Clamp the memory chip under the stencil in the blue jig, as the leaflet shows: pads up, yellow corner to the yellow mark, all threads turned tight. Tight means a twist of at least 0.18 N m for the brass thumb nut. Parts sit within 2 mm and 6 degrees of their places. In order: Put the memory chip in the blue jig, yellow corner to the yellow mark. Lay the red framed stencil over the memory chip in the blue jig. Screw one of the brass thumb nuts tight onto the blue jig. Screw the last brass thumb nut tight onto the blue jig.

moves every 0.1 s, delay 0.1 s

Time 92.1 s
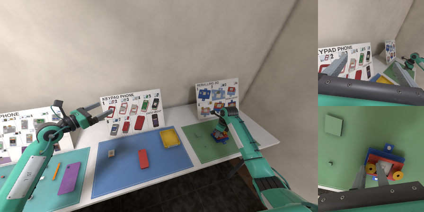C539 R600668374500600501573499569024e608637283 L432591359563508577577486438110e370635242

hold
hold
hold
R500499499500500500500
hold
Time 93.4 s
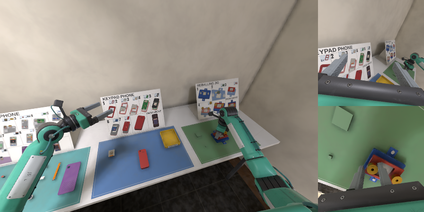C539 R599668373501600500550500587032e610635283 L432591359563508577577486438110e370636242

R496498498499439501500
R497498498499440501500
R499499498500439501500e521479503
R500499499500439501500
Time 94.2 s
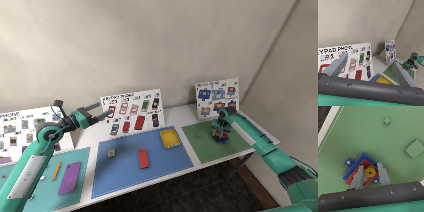C539 R598669373501600500405501531031e626620285 L432591359563508577577486438110e370636242

R499498499499441501500
R498498499500439501500
R498498500500439501500
R497498499500439500500
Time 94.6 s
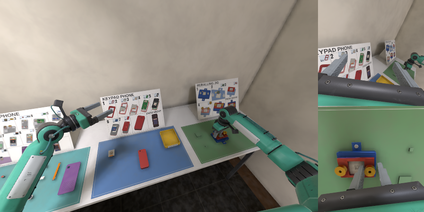C539 R598668373500600500415500447032e630614286 L432591359563508577577487438110e370636243

R497499499500439500500
R497499499500439500500
R498498498500440500500
R499498498499440500500
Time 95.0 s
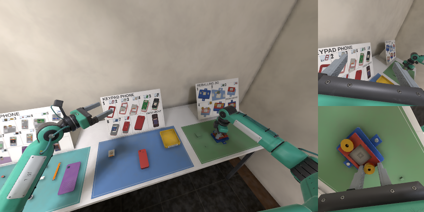C539 R598669374500600500488500401031e633609287 L432591359563508577577486438110e370635242

R499499499499440500500
R500499499500440500500
R500498499500440501500
R500498499500440500500
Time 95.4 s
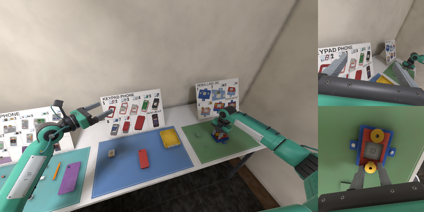C539 R598669373500600500569500427031e635605288 L432591359563508577577486438110e370635242

R500499499500443500500
R500499500500463500500
hold
R499499499500498500500
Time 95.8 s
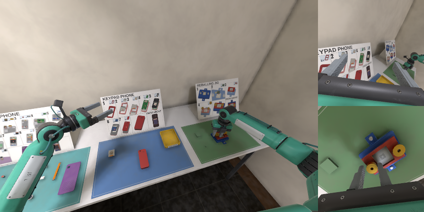C539 R598668374500600500599500484031e636602289 L432591359563508577577486438110e370636243

hold
R499499499500501500490
R499499499500503500500
R498499499500509501500
R496499500500528500500
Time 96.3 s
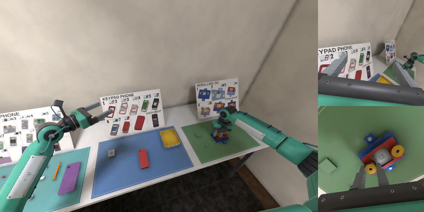C539 R598668374500600500598500482025e636602289 L432591359563508577577487438110e370636243

R496499501501548500500
R496499501501559500496
R497499502501560501500
R497499502501562501500
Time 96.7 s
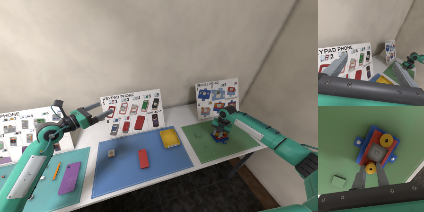C539 R598668374501600500572499431025e635604289 L432591359563508577577487438110e370636243

R498499503501561500500
R499499503501562500500
R500499502501561500500
R501499502501561500500
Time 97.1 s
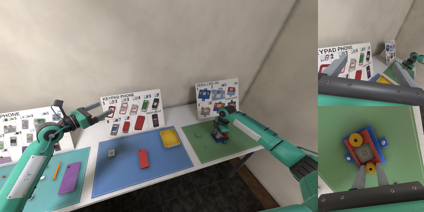C539 R598668375500600499492499400025e632609289 L432591359563508577577487438110e370636243

R502499501501561500500e494509500
R502499501501561499500
R502499500501561499500
R502499499501561499500
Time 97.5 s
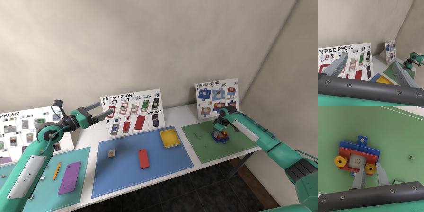C539 R599668375500600499418499443025e630613288 L432591359563508577577486438110e370636243

R502499498501561500500
R502499497501560500500
R502499496500560500500
R501499495500560500500
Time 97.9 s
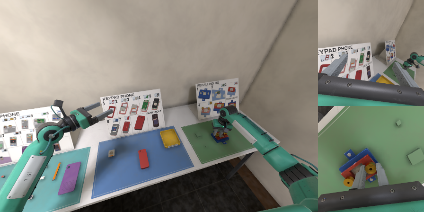C539 R600668375500600500404500528025e627619286 L432591359563508577577486438110e370635242

R500499494500560500500
R499500494500560500500
R499500494499560500500
R498500494499560500500
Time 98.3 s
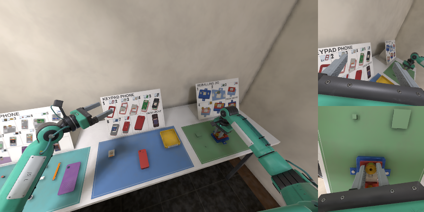C539 R600668374500600501461499592025e621626283 L432591359563508577577486438110e370635242

R499500494499559500500e480517500
R498500494499560500500e478517501
R497500493499556500500
R497500493499536500500
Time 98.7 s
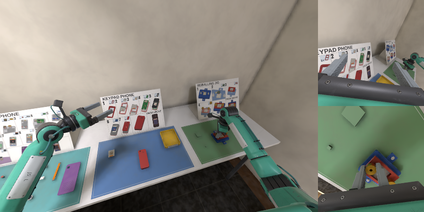C539 R600668374500600501546499589024e613633283 L432591359563508577577486438110e370635242

R497500493498514500500
R497500493498502500500
hold
R499498498500500500500
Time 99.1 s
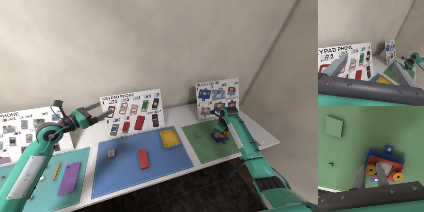C539 R599668374500600501572499569024e609637283 L432591358563508577577486438110e370635242

hold
hold
hold
R500499499500500500500
hold
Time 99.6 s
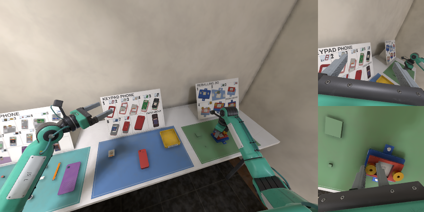C539 R600668374500600502573499568024e608637283 L432591359563508577577486438110e370635242

hold
hold
R499499499500499500510
R498499496499496500507
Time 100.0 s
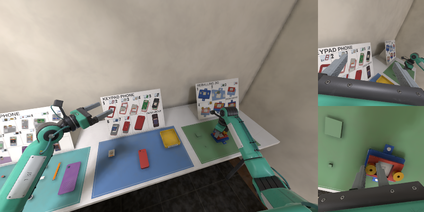C539 R600668375500600502573499568024e608637284 L432591359563508577577486438110e370635242

R497500494498489500500
R498500495499470500500
R498500496499451500500
R497499497499441500500
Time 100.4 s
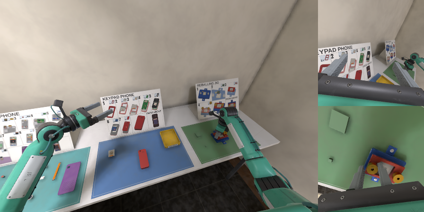C539 R599668373500600501558499581032e611635283 L432591359563508577577486438110e370635242

R497499497499439501500
R497499496499439501500
R498499497499439501500e520479503
R499499498499439500500
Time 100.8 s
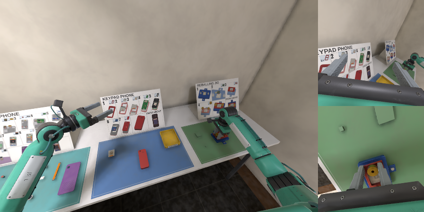C539 R598668373500600500475500597032e620628283 L432591359563508577577486438110e370635242

R501499499499439500500
R500499499499441501500
R500498500500441501500
R500498499500440500500
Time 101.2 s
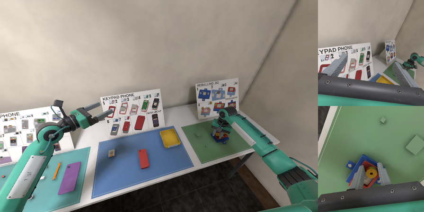C539 R598669373500600500409500541031e627620285 L432591359563508577577486438110e370635243

R500499499500440500500
R500499499500439501500
R499499499499440501500
R497498499500439500500
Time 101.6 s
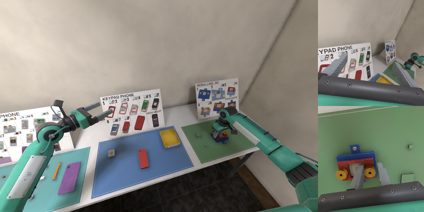C539 R599669373500600500410500456032e631614286 L432591359563508577577487438110e370636243

R497498499500439500500
R497498498500439500500
R497498497499439500500
R497498497499440500500
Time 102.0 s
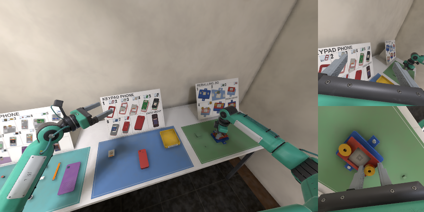C539 R599669373500600500478500403032e634608286 L432591359563508577577486438110e370635242

R498499497499440500500
R499499498499440500500
R500499499500439501500
R499498499500439501500
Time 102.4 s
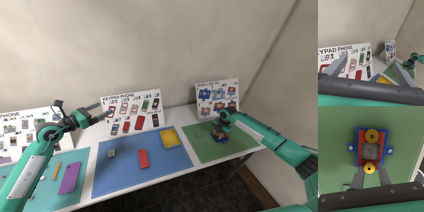C539 R598669373501600500561499421031e635605288 L432591359563508577577486438110e370636242

R499499499500444500500
R500499500500465500500
R500498499500486500500
hold
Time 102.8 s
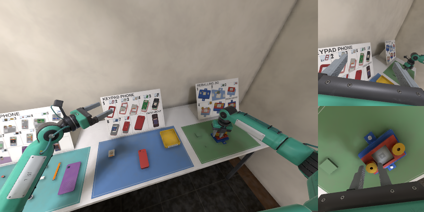C539 R598669373500600500599500483031e636602289 L432591359563508577577486438110e370635243

hold
R500499499500503500486
R499499500500509500500
R497499500500527500500
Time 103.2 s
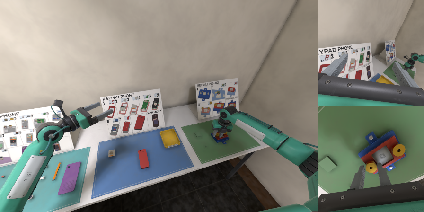C539 R599668373500600500599500484024e637602288 L432591359563508577577486438110e370636243

R496499501500546500500
R497499502501556500492
R497500502501558500500
R498500503501558500500
